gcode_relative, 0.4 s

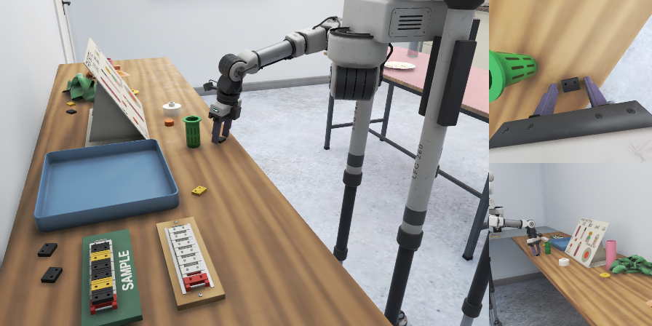R 519 -286 18, 16 -13 -98, -66 -75 0, 51. Base. Camera 696 867 501, -19 -87 -44, -98 21 0

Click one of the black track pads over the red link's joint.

G91 G1 X-0.1 Y-0.1 Z-0.5 A0.0 B0.0 C0.0 S11.1
